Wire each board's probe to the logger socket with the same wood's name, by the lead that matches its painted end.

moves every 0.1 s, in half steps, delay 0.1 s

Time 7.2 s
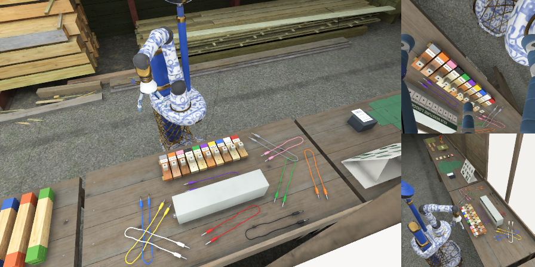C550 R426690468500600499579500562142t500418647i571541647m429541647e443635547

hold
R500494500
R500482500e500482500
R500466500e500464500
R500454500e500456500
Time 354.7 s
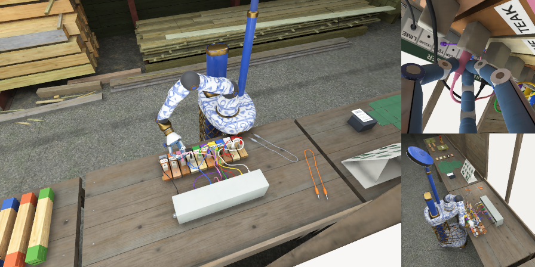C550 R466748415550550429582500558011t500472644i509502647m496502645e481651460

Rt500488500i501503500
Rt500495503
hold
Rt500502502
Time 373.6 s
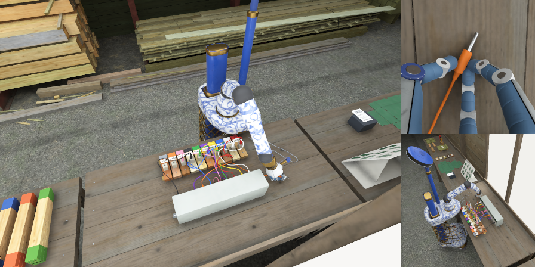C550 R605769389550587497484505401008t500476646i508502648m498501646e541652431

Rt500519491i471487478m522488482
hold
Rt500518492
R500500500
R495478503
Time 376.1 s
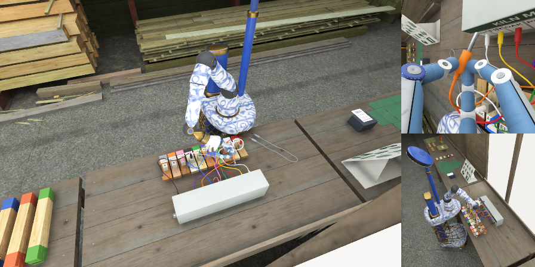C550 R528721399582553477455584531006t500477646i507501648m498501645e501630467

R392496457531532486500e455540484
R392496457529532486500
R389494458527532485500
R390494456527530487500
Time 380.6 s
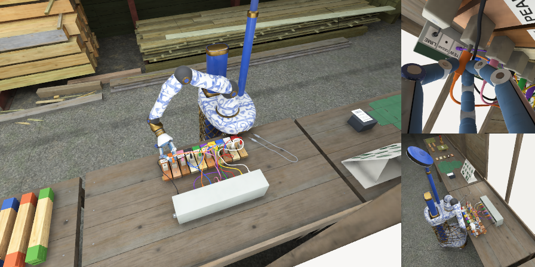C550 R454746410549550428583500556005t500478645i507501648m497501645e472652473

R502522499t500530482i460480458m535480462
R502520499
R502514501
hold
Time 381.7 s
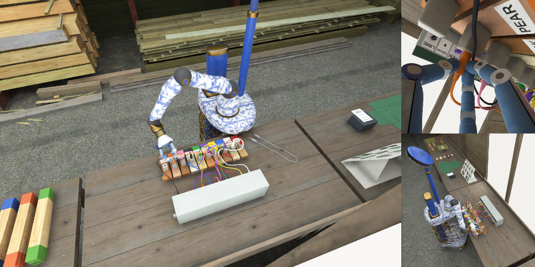C550 R453748410548550428583500556004t500479645i506501648m498501645e471654473

Rt500512494i472487477m522488481
R500500500t500482499i504505499m492505501
Rt500484498
Rt500484498
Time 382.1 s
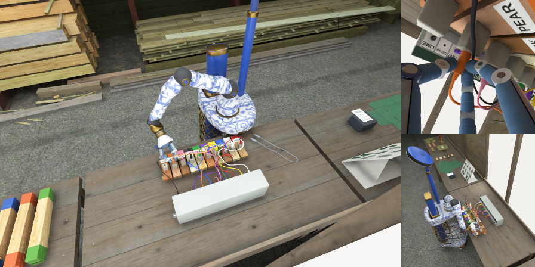C550 R454748410549550428583500556012t500471644i508502647m495502645e471654473

Rt500490501
Rt500497503
Rt500501503
hold
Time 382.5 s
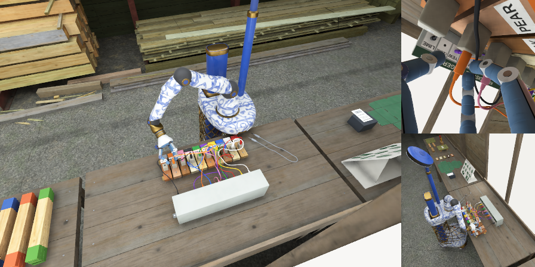C550 R454748410549550428583500556027t500459645i510505646m490506646e471654473

hold
hold
hold
R490486520
R482478538503500503500
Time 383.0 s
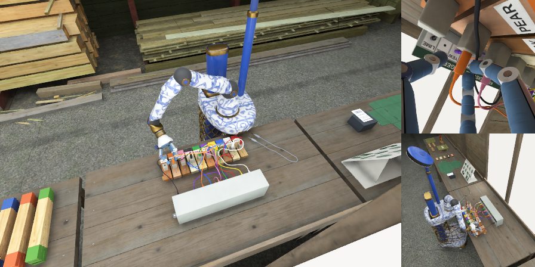C550 R453748411549550429583500556026t500461646i510505646m490506646e471654473

R483488537512498510500
R489506524518496516500
R495520511514496515500
R497526503508498509500
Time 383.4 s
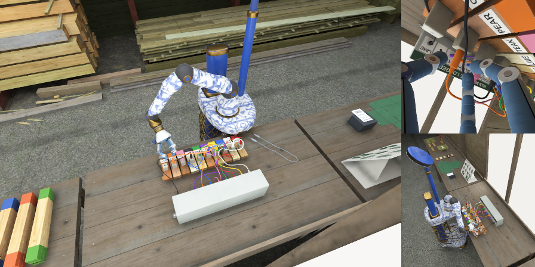C550 R450747418545560434582502558026t500461646i510505646m490506646e474650474

R499518502
R500506500
hold
hold
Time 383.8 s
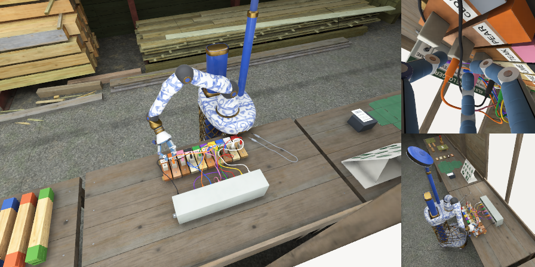C550 R450750418544563436581502558026t500461646i510505646m490506646e474650473

B497501500
B489504500
B477509500
B465513500
B456516500
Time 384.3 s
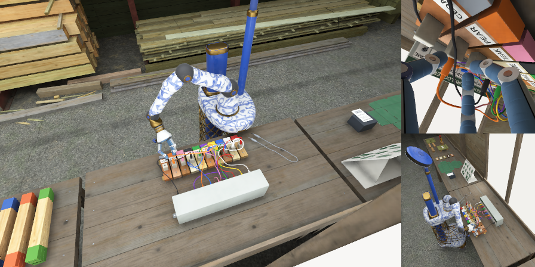C550 R450751423544563436581502558026t500461646i510505646m490506646e474650478

B450517500
B448518500
B448519500
B450518500
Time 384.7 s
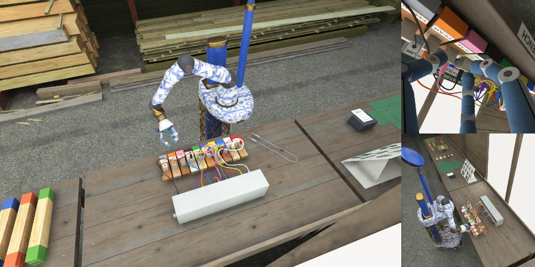C550 R450750446544563436581502558026t500461646i510505646m490506646e474650500

B456515500
B466512500
B477509500
B489504500
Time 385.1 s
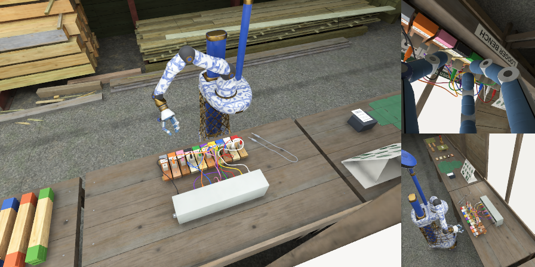C550 R451750466544562435582503558026t500461646i510505646m490506646e475650521

hold
hold
hold
hold
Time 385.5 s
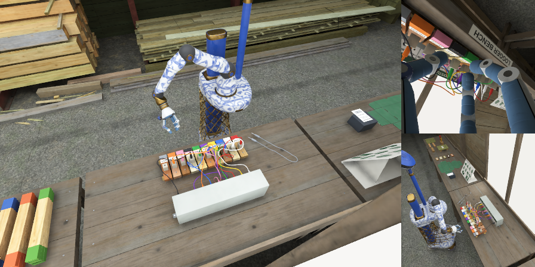C550 R451751469544563436581502558026t500461646i510505646m490506646e475650524

hold
hold
hold
R530500499502500501500
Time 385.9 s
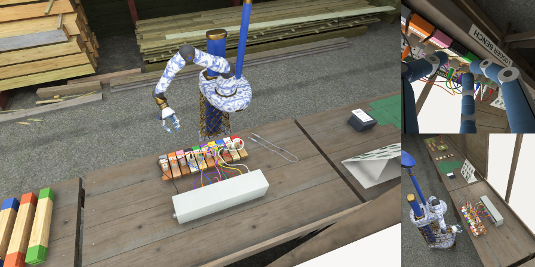C550 R451750469544563436581502558026t500461646i510505646m490506646e475650524

R562500496503500503500
R592500492505498506500
R613500492505498506500
R622500491506498506500
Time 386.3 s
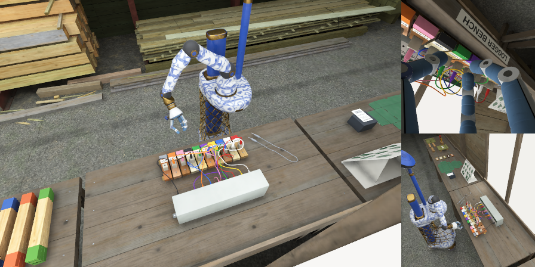C550 R466751468542565437581503558026t500461646i510505646m490506646e481644523

R623500493508496507500
R623500493510496509500
R622500491510498509500
R624500490512496510500
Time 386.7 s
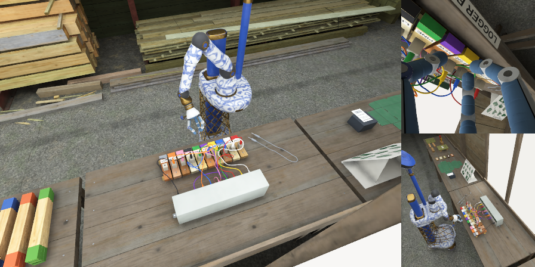C550 R493751467539571442580505559026t500461646i510505646m490506646e494633522

R622502491514496510500
R622502491513496512500
R622500491514496515500
R622500489516496515500
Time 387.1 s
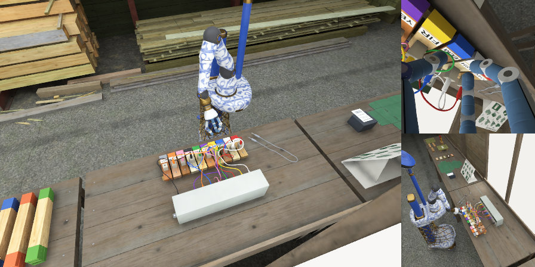C550 R521752465533580450578507562026t500461646i510505646m490506646e510626520

R622502489518496518500
R622502491521496521500
R621502493523494522500
R605502490523494522500
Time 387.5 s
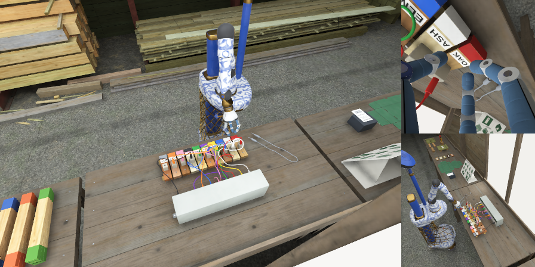C550 R548753464521591463575509565026t500461646i510505646m490506646e527622519

R589500487522496523500e484524457
R581500489524496524500e503530442
R589504489534492533500
R588504487543488544500
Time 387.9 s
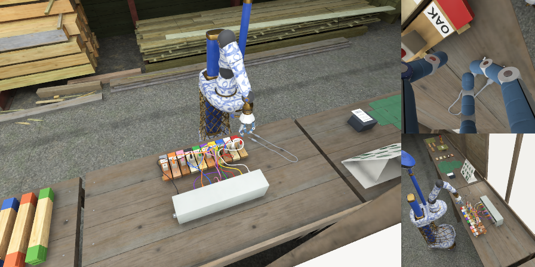C550 R567753462504598481571510570026t500461646i510505646m490506646e528626511

R574508489550488549500
R556512494549490551500
R539516495543490544500
R529520494533492535500
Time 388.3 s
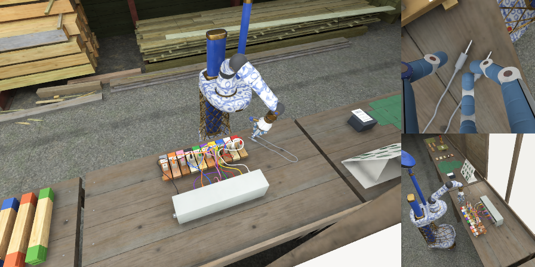C550 R582755462469594516562507578026t500461646i510505646m490506646e542646487

R518526495516496522500
R511530499
R502520499499500502500
hold
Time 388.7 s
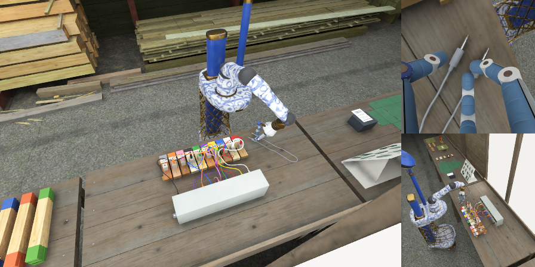C550 R586761461457586526559505581026t500461646i510505646m490506646e555660479

hold
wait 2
R500500500
R498508499t500504500i496498500m504498500
R492526498500504500500
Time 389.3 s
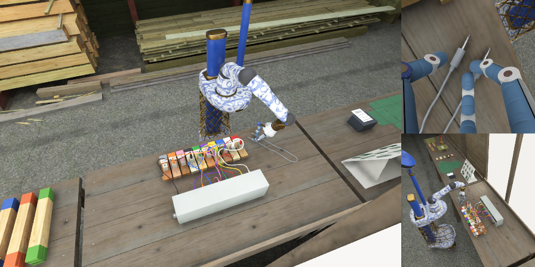C550 R586761461457586526559505581026t500461646i510505646m490506646e555661479

R490536497t500504500i495498500
R492536498501504498500t500504500i495498500m504498500
R496528501t500504500m504498500
R496518499t500504500
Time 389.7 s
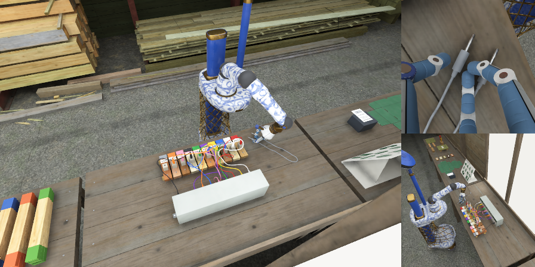C550 R584768461458587527561505579017t500466646i507504647m493504647e555665477

R498512499t500504500
Rt500504500
Rt500504500m499500501
Rt500505500
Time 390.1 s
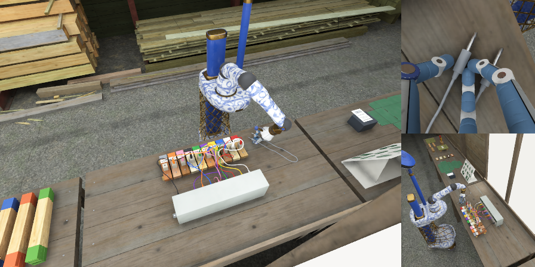C550 R584770460458587527561505579012t500470646i509503649m498502645e555666477

Rt500505500
Rt500505500
Rt500505500
Rt500506500
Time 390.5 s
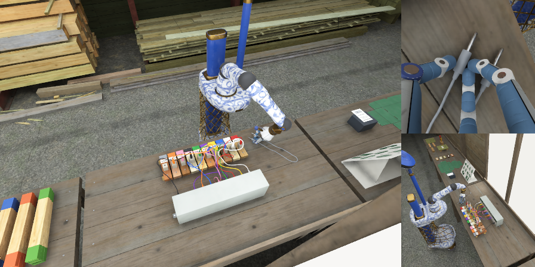C550 R584770460458587527561505579010t500473647i509503649m497502646e555666477

Rt500506500
Rt500505498i489496494m504497498
Rt500512494i480490487m513492491
Rt500519490i472486479m521487483
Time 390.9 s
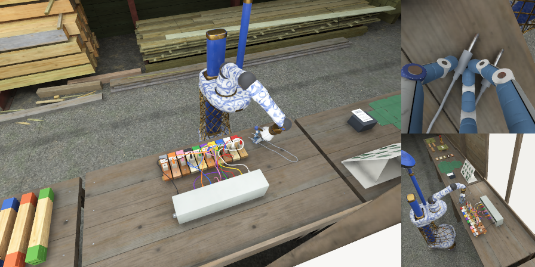C550 R584769460458587526561506579009t500475648i509503649m497503646e555666477

Rt500520490i470485477m523487481
Ri470486477
hold
hold
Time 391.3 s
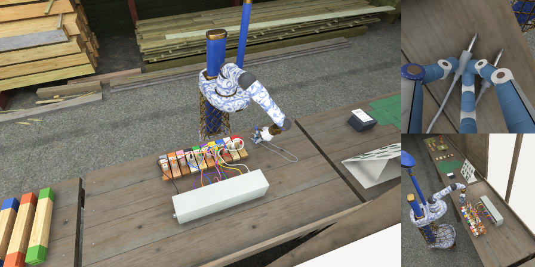C550 R584770460458587527561505579006t500478646i508501648m498501645e555666477

R504486499
R507466498499498502500
R507444496497488510500t500516493i473488481m520489485
R507432496497480516500t500513495i477490485m516491489e524474518
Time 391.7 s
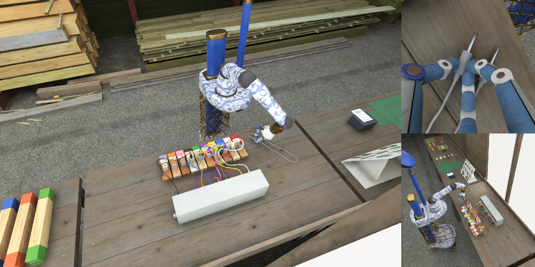C550 R585765460456586526560507580006t500478645i508501648m498501645e555664478

R507440498499478518500t500514494i476490483m517490487e526482516
R502458501499480518500t500516493i474488481m519489485
R500470500498484514500t500518492i472487478m522487482
R502478501500488508500t500516493i473488480m520488484
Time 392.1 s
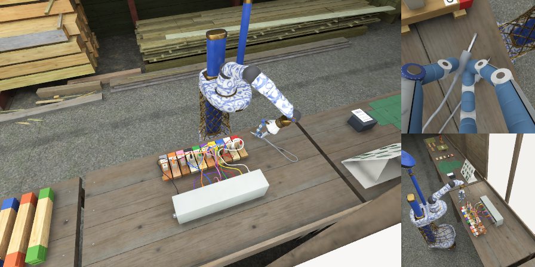C550 R585752459442580515544516588006t500478646i507501648m498501645e561659482

R501490502501494504500t500513495i477490485m516491488
R500498500
hold
hold
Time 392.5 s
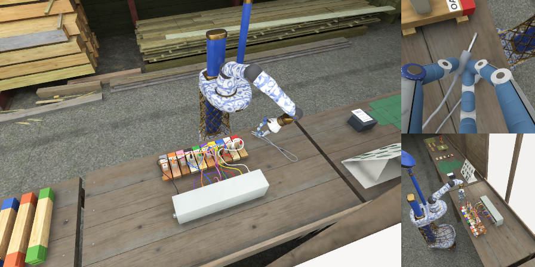C550 R586751459440579514541516590006t500477646i508501648m498501646e562658483

hold
B504498500
B511494500
B519490500
B526486500
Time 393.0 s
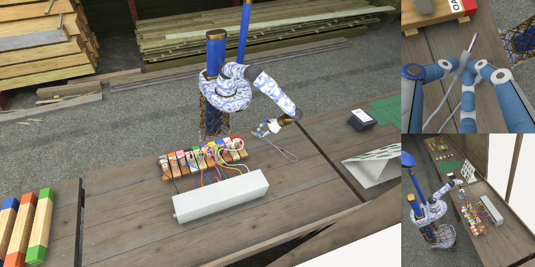C550 R585751457440579514541516590006t500477646i508501648m497501646e562658480

B532484500
B536482500
B538481500
B538480501
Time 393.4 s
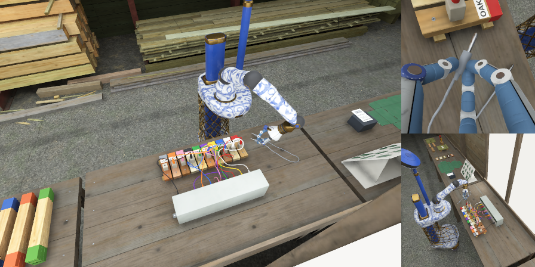C550 R583751442440579514541516590006t500477646i508501648m497501646e560658465

B536481501
B533482500
B529485500
B523488500
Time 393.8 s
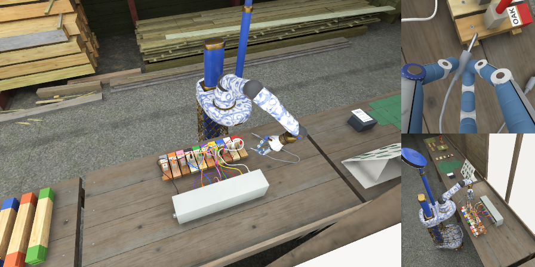C550 R580751424440579514541516590006t500477646i508501648m498502646e557658448

B516492500
B508496500
hold
hold
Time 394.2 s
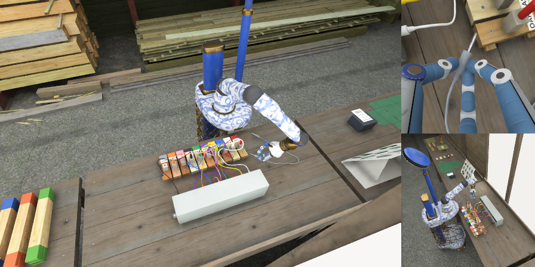C550 R578751416440579514541516590006t500477646i508501648m498502646e555658439

hold
hold
R471500491499498502500
R441500482501494504500
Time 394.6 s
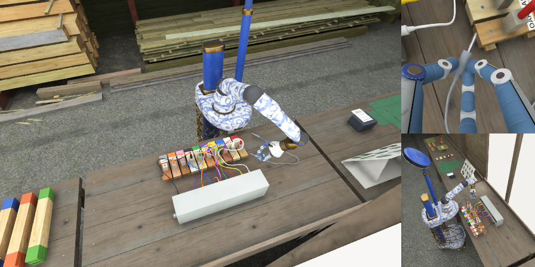C550 R579751416440579514541516590006t500477646i508501648m498502646e555658440

R413500471502490507500
R393500466502486509500
R386500463501484511500t500514494i476489483m517490487
R384500463503482511500t500516493i474488481m520489485
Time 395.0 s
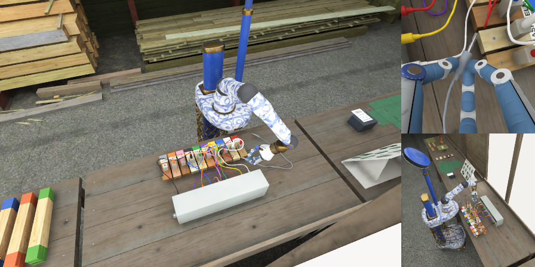C550 R561752410435576510534517592006t500477646i508501648m497502646e547655439

R386500463504478514500t500518491i472487478m522487482e452492498
R386500463506476514500t500519491i471486477m523487481
R386500463508474515500
R384500463510470516500
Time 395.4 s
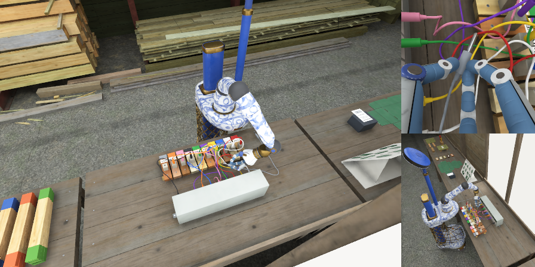C550 R535751401427569502518516597005t500478646i507501648m498502645e536652439

R384502463514466517500
R386502463518464518500
R388500464522458517500e455498505
R389500466526454516500t500519491i470486477
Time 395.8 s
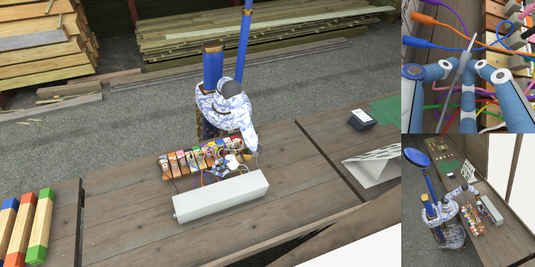C550 R509752392420560490492506600005t500478646i507501648m498502645e528651440

R399500469529452513500
R412500473533450508500
R425498477532450504500
R437496481531450501500
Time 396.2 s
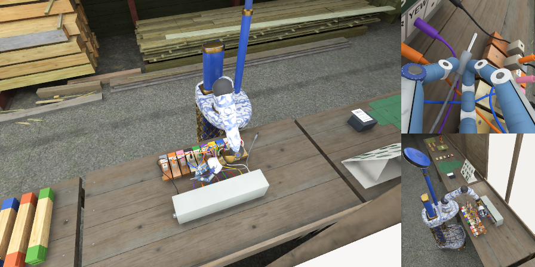C550 R487752385421556475459482589005t500478646i507501648m498502645e518649443

R450498485532448497500
R461498490531448493500
R471496493529448488500
R476496495526448485500e459470544
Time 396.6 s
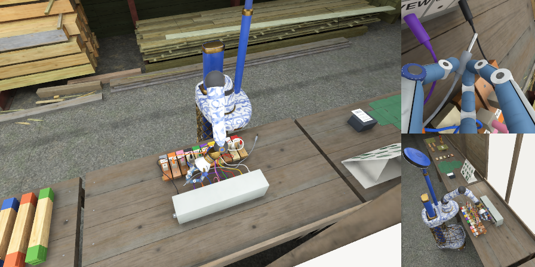C550 R475752381437567460426463556005t500478646i507501648m498502645e508642452

R480498496522448482500e460476542
R480500496522450477500e471484535
R485500495515460479500
R492500493508470481500
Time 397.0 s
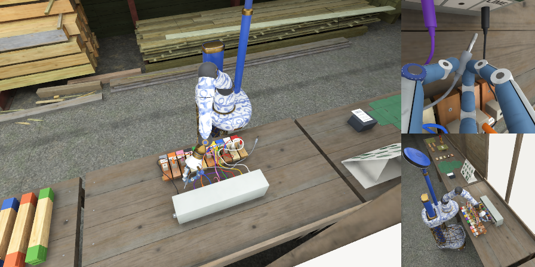C550 R471752380460580454408467521005t500478646i507501648m498502645e502638458

R491502495505474485500
R492502493505474485500t500518491i472487478m522487482
R489504495506470479500t500516493i474488481m520488485
R487504494504464474500t500518491i472487478m522487482
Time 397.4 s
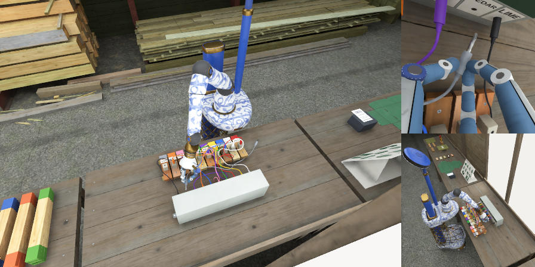C550 R470752379480586452403477500005t500478646i507501648m498502645e492640464

R486502490500464471500t500519491i470486477m523487481
R488506486498468472500
R490514484498476479500
R496522480
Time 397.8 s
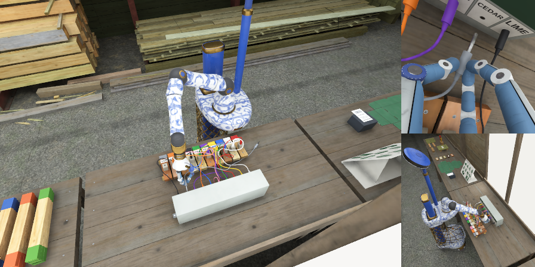C550 R468754377509588453403496476005t500478646i507501648m498502646e462661478

R501522482499496498500t500514494i476489483m518490487
R503512490t500513495i477490485m517490488
hold
Rt500513494i477490484
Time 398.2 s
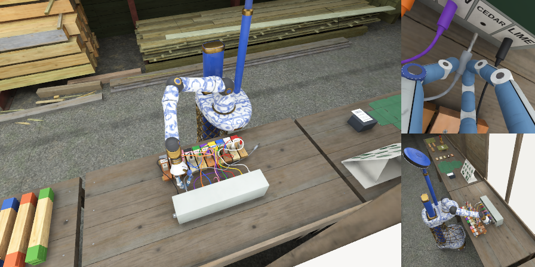C550 R467757373515587453405501470006t500478646i507501648m497502646e458670477

R500500500
R499498496
R502496488498500499500
R503496482
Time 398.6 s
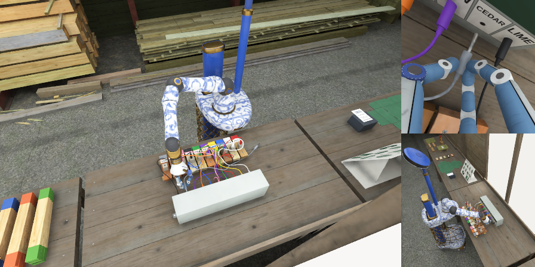C550 R467757373515587453405501470006t500478646i507501648m497502646e459670477

R503498482
R504500487
R503500490
R502500494
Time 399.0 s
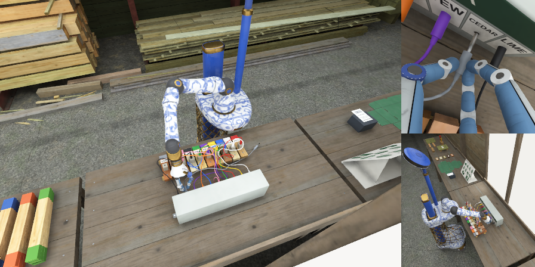C550 R468757369516586452405501470006t500478646i507501648m497502646e459671475

hold
hold
R500498500
hold
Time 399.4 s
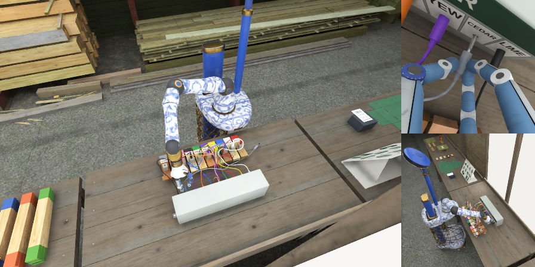C550 R468757369516586452405501470006t500478646i507501648m497502646e459671474

hold
R503500490
R505500483t500520490i470486476m524486480
R508500481t500522489i467484473m526485477
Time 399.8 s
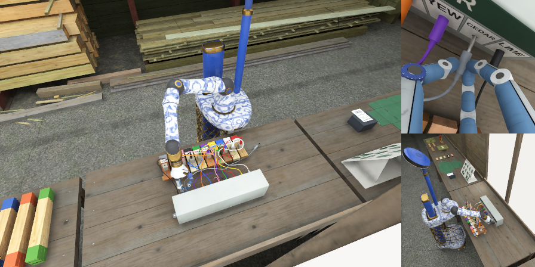C550 R469757368516586452405501470006t500478646i507501648m497502646e460672473

R508498481t500524488i466483470m528484474
R509500478t500526485i463482465m532482469
R509500478t500529483i461480460m534481464
R510498480t500530482i460480458m535480462
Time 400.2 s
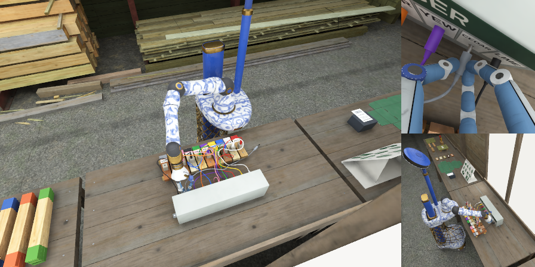C550 R470757365516587453405501470005t500479645i506501648m497501646e461673470

R511500476
hold
hold
R507500492498500499500
